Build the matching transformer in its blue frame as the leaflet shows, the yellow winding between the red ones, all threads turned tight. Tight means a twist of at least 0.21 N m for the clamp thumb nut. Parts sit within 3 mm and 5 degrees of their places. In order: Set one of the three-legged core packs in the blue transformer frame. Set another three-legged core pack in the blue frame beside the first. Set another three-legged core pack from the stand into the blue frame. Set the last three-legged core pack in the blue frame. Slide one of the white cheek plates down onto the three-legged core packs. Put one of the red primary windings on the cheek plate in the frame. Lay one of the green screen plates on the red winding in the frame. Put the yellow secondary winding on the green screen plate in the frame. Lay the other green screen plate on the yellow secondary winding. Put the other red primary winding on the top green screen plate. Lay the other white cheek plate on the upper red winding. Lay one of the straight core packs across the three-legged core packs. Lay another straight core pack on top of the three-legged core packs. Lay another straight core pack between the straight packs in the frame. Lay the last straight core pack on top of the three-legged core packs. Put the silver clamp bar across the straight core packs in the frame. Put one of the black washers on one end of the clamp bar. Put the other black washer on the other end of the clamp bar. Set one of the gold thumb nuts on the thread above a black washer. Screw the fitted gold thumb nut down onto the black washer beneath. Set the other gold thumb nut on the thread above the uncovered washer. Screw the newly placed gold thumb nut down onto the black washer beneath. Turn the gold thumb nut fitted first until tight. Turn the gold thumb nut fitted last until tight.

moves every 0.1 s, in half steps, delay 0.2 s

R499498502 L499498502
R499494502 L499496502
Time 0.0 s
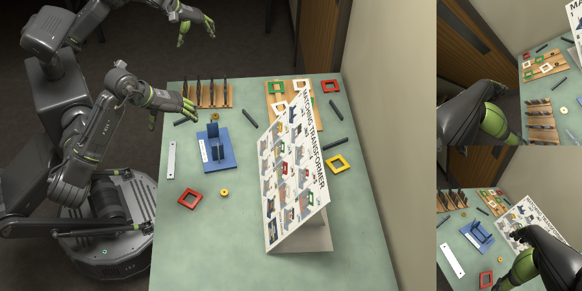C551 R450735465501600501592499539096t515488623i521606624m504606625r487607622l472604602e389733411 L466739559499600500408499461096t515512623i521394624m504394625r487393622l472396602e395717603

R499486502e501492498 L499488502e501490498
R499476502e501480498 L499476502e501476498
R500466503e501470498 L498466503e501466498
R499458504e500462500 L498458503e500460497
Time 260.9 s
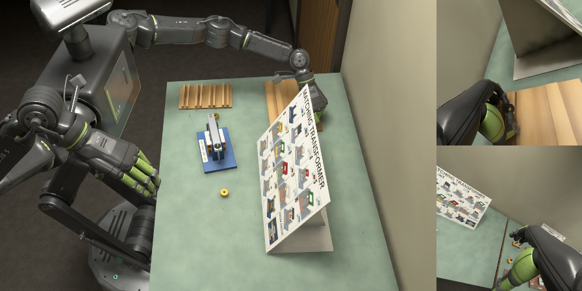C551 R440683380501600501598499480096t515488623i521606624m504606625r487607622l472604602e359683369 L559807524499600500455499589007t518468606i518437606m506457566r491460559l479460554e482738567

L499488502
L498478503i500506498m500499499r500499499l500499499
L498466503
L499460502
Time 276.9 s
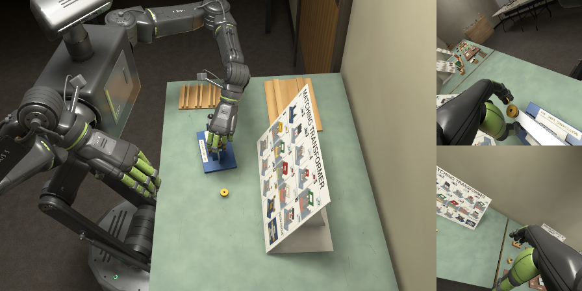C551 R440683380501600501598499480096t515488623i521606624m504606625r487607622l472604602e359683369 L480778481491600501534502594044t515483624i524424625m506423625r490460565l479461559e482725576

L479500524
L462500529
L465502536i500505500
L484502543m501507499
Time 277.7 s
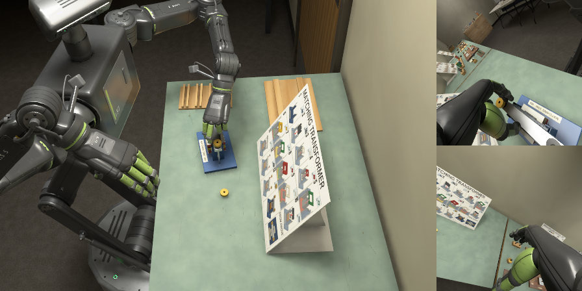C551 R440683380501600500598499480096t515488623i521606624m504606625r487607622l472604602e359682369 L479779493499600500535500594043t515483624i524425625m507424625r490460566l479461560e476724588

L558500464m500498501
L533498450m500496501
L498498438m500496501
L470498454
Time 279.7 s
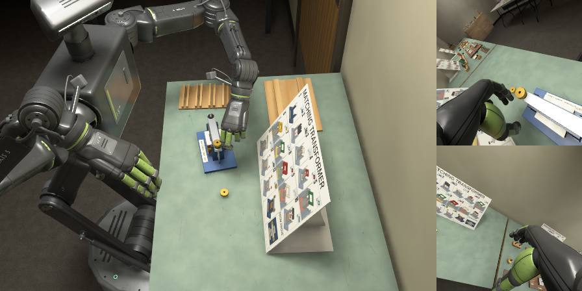C551 R440684379501600501598499480096t515488623i521606624m504606625r487607622l472604602e359683369 L488779481499600501535499594043t515482624i524424626m506424625r490460566l479461560e483724575

L450500529
L453500532i501503500
L465500536i500505500
L485502542m501507499
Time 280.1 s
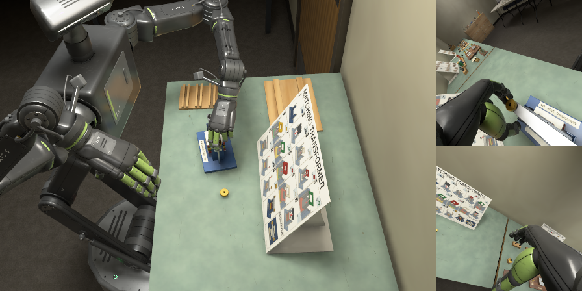C551 R440683380501600501598499480096t515488623i521606624m504606625r487607622l472604602e359682369 L479779485500600500534500594047t515482624i524422626m506418626r490460566l479461560e480723581

L509502550i500501500m500510498
L535500540m499512498
L559500518i500499500m498512498
L567500488m499505499
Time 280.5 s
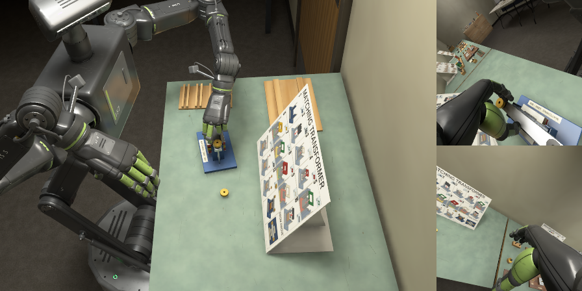C551 R440683380501600501598499480096t515488623i521606624m504606625r487607622l472604602e359682369 L479779493499600500535500594043t515483624i524425626m507424625r490460566l479461560e476723588

L561500466m500499500e528498454
L535498448m500496501
L498496438m500496501
L469496456
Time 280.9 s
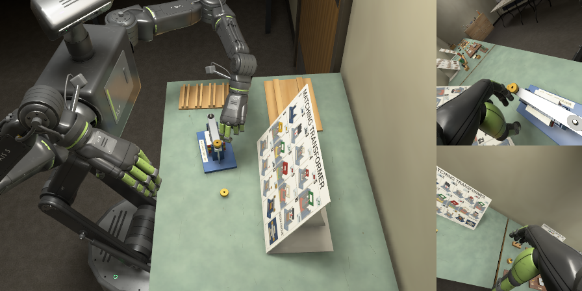C551 R441683380501600501598499480096t515488623i521606624m504606625r487607622l472604602e359683369 L491779487499600501535500594042t515483624i524424626m506427625r490460566l479461560e481723580

L456498494
L456498511m500499500
L457498500
L466500489i500502499
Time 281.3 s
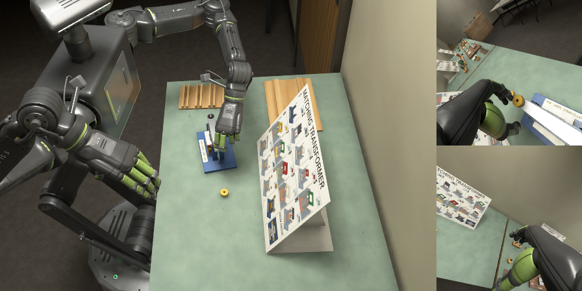C551 R440683380501600501598499480096t515488623i521606624m504606625r487607622l472604602e359682369 L484779482500600501534500594044t515482624i523422626m506424625r490460566l479461560e482723577

L485498491
hold
hold
hold
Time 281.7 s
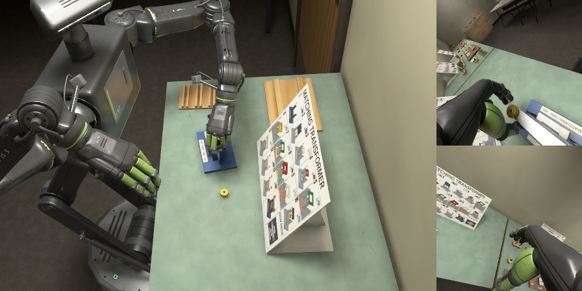C551 R440684380501600501598499480096t515488623i521606624m504606625r487607622l472604602e359683369 L479779480499600501534500594043t515482624i523424625m506424625r490460566l479461560e482724576

hold
hold
L498498503
hold
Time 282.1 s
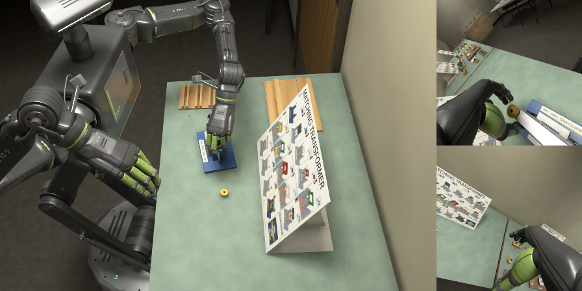C551 R440683380501600500598499480096t515488623i521606624m504606625r487607622l472604602e359682369 L479779480499600501534500594043t515482624i523424625m506424625r490460566l479461560e482724576

hold
hold
L515498514
L525500524
L500500526e490496523
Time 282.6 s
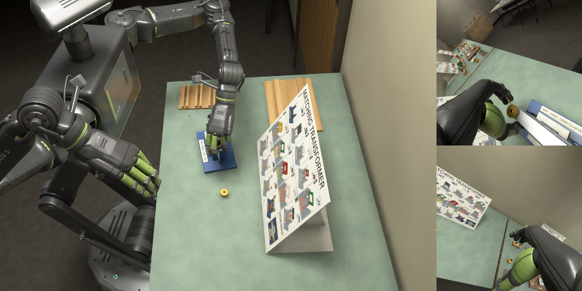C551 R440683380501600501598499480096t515488623i521606624m504606625r487607622l472604602e359683369 L481779481499600501535500594043t515482624i523424625m506424625r490460566l479461560e482724577

L469498524i500502500e490488523
L463500532i500505500
L473500542i500504500m501504499
L495500549i500501500m501509499
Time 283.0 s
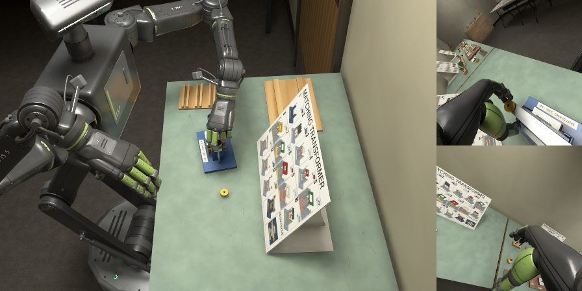C551 R440684379501600501598499480096t515488623i521606624m504606625r487607622l472604602e359682369 L478779486500600500534500594047t515482624i523423625m506417626r490460566l479461560e480722582

L519500547m500513498
L546500528i500499500m498514498
L563500500
L562500472m500499500
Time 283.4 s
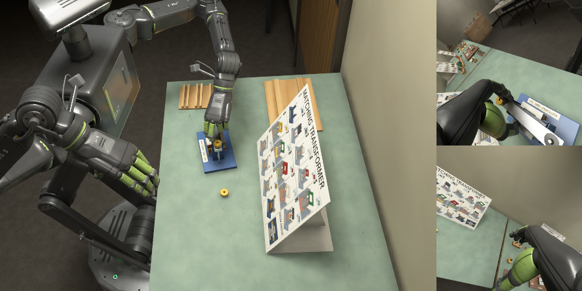C551 R440683380501600500598499480096t515488623i521606624m504606625r487607622l472604602e359682369 L481779494499600500535500594042t515483624i523424625m507426625r490460566l479461560e476723588

L551498456m500496501
L515498444
L480498441e524496453
L460498474e508492486
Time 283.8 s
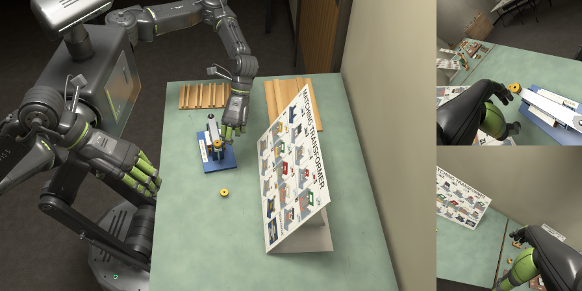C551 R441684380501600501598499480096t515488623i521606624m504606625r487607622l472604602e359683369 L491779485499600501535500594043t515483624i523424625m506425625r490460566l479461560e481724578

L456498511e493492520
L451498528
L448498528
L459500534i501505500
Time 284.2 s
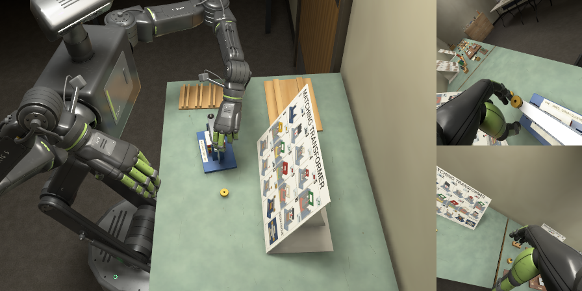C551 R440683380501600501598499480096t515488623i521606624m504606625r487607622l472604602e359682369 L482779483500600500534500594046t515482624i523419625m506424625r490460566l479461560e481722579

L474502540i500504500
L499502547i500501500m501508499
L522502547m500511498
L548500529m499513498
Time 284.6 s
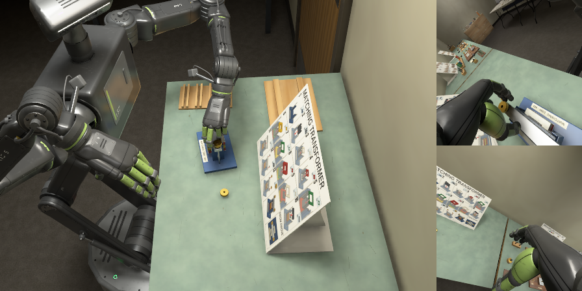C551 R440683380501600501598499480096t515488623i521606624m504606625r487607622l472604602e359682369 L476779490499600500535500594047t515483624i524425625m507416626r490460566l479461560e477722586

L563500503
L562500475m499501500e524498463
L553498457m500497501
L518496443m500496501
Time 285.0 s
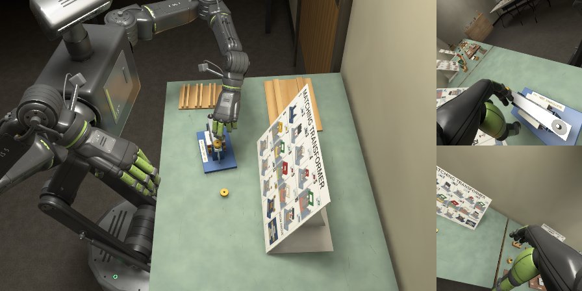C551 R440683380501600500598499480096t515488623i521606624m504606625r487607622l472604602e359683369 L488780492499600500535500594041t515483624i524424625m506428625r490460566l479461560e478723584

L482498441
L461498472
L453498512m500499500
L451498528
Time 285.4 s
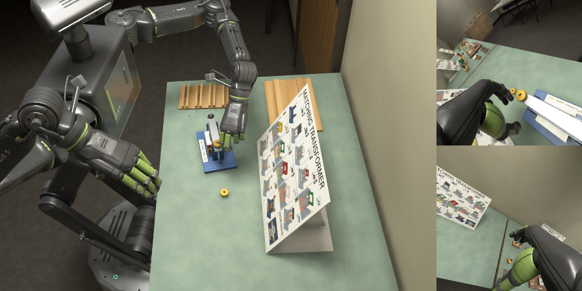C551 R440684379501600501598499480096t515488623i521606624m504606625r487607622l472604602e359683369 L487779481499600501535499594043t515482624i524424625m506424625r490460566l479461560e483723575

L448500528e487490530
L459500534i501505500
L474500540i500504500
L499502547i500501500m500508499
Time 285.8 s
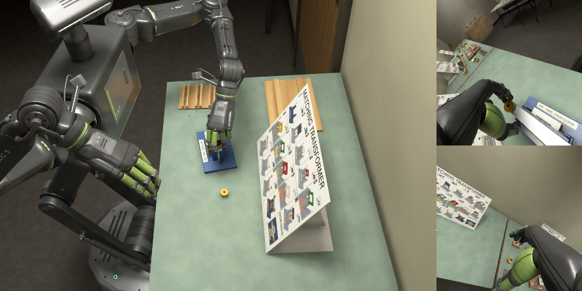C551 R440683380501600501598499480096t515488623i521606624m504606625r487607622l472604602e359682369 L478779486500600500534500594047t515482624i524424625m506417626r490460566l479461560e480722582

L522502547m500511498
L548500529i500499500m499512498
L564500502m498508498
L562500475m499500500
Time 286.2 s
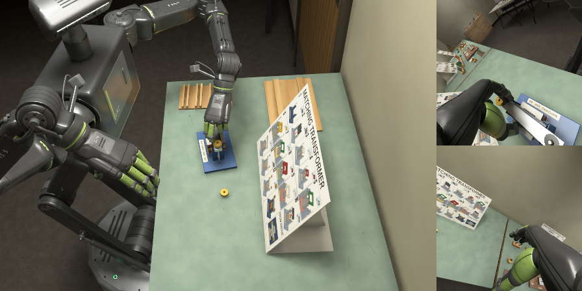C551 R440683380501600500598499480096t515488623i521606624m504606625r487607622l472604602e359682369 L481779494500600500535500594042t515483624i524425625m507426625r490460566l479461560e476722588

L550498458m500497501
L517498445e529496446
L482498441
L462498474m500499500
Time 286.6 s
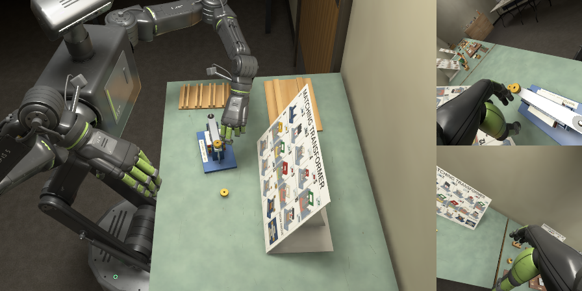C551 R441683380501600501598499480096t515488623i521606624m504606625r487607622l472604602e359683369 L491780485499600501535500594043t515483624i524424625m506425625r490460566l479461560e481723578

L455498509
L455498509
L459498491
L474498488
